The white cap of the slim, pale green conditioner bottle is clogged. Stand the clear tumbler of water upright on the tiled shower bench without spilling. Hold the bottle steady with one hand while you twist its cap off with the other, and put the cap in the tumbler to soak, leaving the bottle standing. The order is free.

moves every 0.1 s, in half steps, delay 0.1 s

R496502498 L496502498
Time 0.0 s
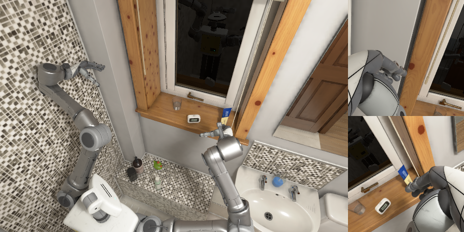C547 R544682394445559560582522553104t509490633i525612635m507613635r489613631e566720296 L402651459576563514506515401104t509510633i525388635m506387635r489387631e413674374

hold
L498500502502498506500
L500496508505498516500
L503492516509496528500
L503486522510494540500e483496513
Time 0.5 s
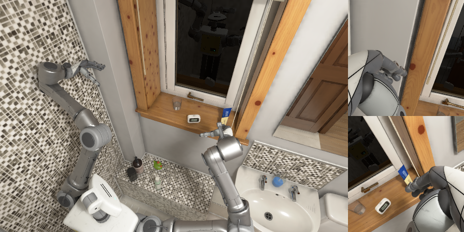C547 R544682394445559560582522553104t509490633i525612635m507613635r489613631e566720296 L402650460572567515506516402104t509510633i525388635m506387635r489387631e414674375

L507482526514492553500e481496511
L507476530517490561500e481498515
L508472534521490571500e483500521
L510466536523490579500e481500523
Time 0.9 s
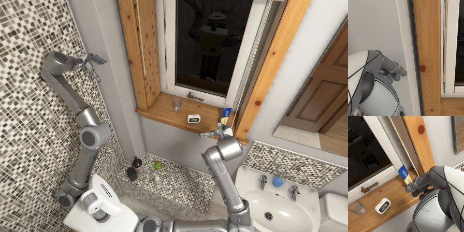C547 R544682394445559560582522553104t509490633i525612635m507613635r489613631e566720296 L403647466543586525503527404104t509510633i525388635m506387635r489387631e412675377

L514464537524488587500e481502525
L518462535526490595500e479504525
L529462531525492605500e483502525
L543460530523494617500i501489497e485504525
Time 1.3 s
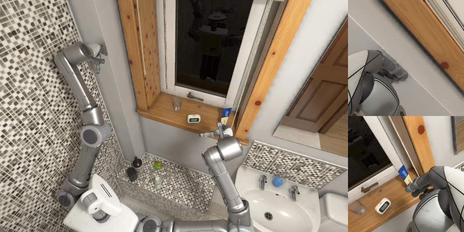C547 R544682394445559560582522553104t509490633i525612635m507613635r489613631e566720296 L404638474484590540489539409099t509510633i524397637m506392636r489387631e412676381

R500504506 L561462533518494625500i502484495m502488498e487506525
L581466534514496627500i502479494m503482498e487506523
R507510514 L603474533511498623500i503473492m503476498r501492498e491508522
L599486532507494612500i501486495m502481497r501488498e495510520
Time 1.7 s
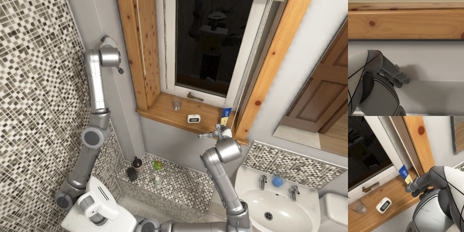C547 R542681392446559560582521553104t509490633i525612635m507613635r489613631e566720297 L410624476422541547464531412097t509510633i524395637m506398637r488399634e413679384

L576486507508492596500i500499500m500498499r500497499e500506510
R484494489 L555484480509494578500i499503501m499503500e498500504
L537486468507496560500m499505501e504502500
R491494484 L531496471504498540500m499503501r500501500e514508501
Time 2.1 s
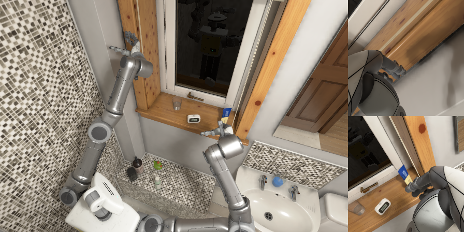C547 R545683396445559559582523553104t509490633i525612635m507613635r489613631e566720297 L431618483412478542456505410104t509510633i525386634m507384635r489386631e411679388

L520510491501498522500e522512501
R504508508 L510514502e524516497
L502514504500500502500e526514497
Le522512497
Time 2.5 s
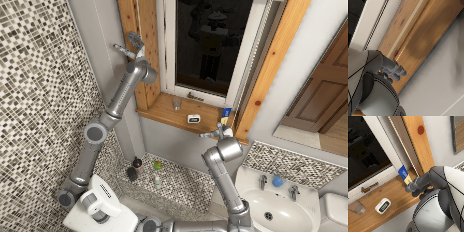C547 R544682394445559560582522553104t509490633i525612635m507613635r489613631e566720296 L436615480418460540457498410104t509510633i525387635m506387635r489387631e410679388

hold
L485504487
L486502489502500502500
R498502500 L486498493502496508500
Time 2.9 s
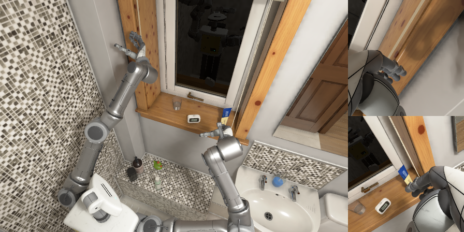C547 R544682394445559560582522553104t509490633i525612635m507613635r489613631e566720296 L436615480417460540457498410104t509510633i525387635m506387636r489387631e410679389

L480490493503492512500
L476480489507490518500
L471468483509486524500
L463458476509482528500
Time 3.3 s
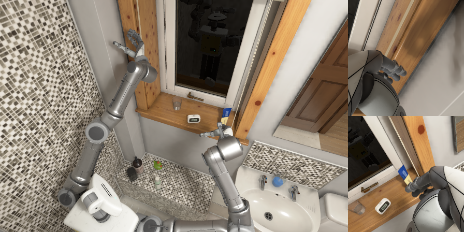C547 R544682395445559560582522553104t509490633i525612635m507613635r489613631e566720296 L435611480419452535462497408104t509510633i525387635m506387636r489387631e410679389

L463450470510476534500
L468442465512472541500
L472436459514466547500
L476430451514460553500
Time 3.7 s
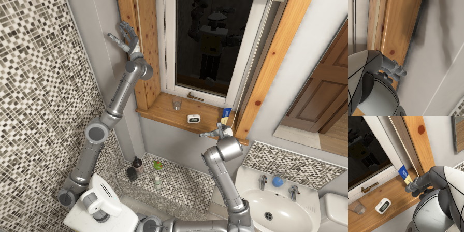C547 R544682394445559560582522553104t509490633i525612635m507613635r489613631e566720296 L430598475429432518478497403104t509510633i525387635m506387636r489387631e411679388

L488510491500500500500
hold
hold
R496502498
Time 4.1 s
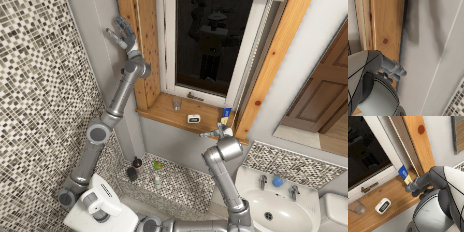C547 R544682394445559560582522553104t509490633i525612635m507613635r489613631e566720296 L429594472434425512485498401104t509510633i525387635m506387636r489387631e412680388

hold
Lt500498501i500502501r500501500
R492506508500500498500t501503501i500496501m500496500r500496500 L492504492502500506500t501494501i500507501m500504500r500505500
R487514525500500496500t501505501i500495501m500495500r500495500 L498494496505502514500t501491501i500510501m500507500r500508500
R482518539498498494500i500495500m500495500r500495500 L504486502511500523500t502490500i500511500m500510500r500510500
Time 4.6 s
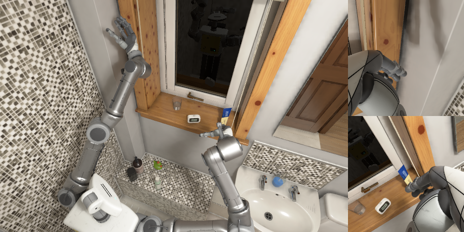C547 R544682395446559560582522553104t509491633i525611635m507612635r489612631e566720297 L429593472435425512485498401103t509508633i524390636m506388636r489389631e411679388

R480520543498498494500t500501500i500501500m500499500r500497500 L508480506513498531500i500509500m500510500r500510500
R480522543498500494500t500510502i500496501m500497501r500498500 L514480507514498537500i500503500m500510500r500506500
R482522543500500494500t500500499i500498500m500498500 L512478503516498539500t500498499i500503500m500505500r500505500
R478522547500500494500t500502500i500499500m500499500 L506478498516498539500m500503500
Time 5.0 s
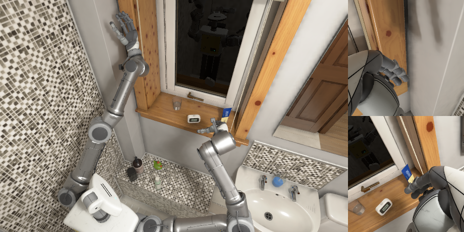C547 R541687404448562558582519554094t510497635i525607636m506607636r489607631e566720304 L434587475452413504485503401080t511498634i524402636m506401636r489401631e411681390

R473528557498498492500t500513501i500495501m500496500 L502480496516496539500i500499500
R476526553t500499499i500501499m500500499 L498488496515498533500t500491500i500502500m500503499
R482518537500500496500t499501500i500500499m500499500 L494496496509500520500t500499500i500501500m500501500
R489512522500500496500t499491499i500503499m500502500 L492500492505500514500t500498500i500501500m500501500
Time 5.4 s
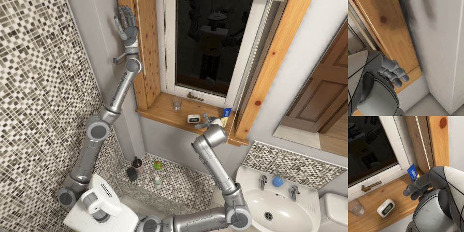C547 R537692415450565557582516554081t511505635i525602637m506604635r489606631e566721313 L438581476475403493485511402074t511494634i524403636m506405635r489404631e407680392

R491510514t499495499 L491500486505498512500t500502500m500499501e501510512
R491508514500500496500 L493502488503500512500m500499500e501514520
R489508516 L506516500501502514500e507522528
R489512522500500498500 L506516502503502514500e513524527
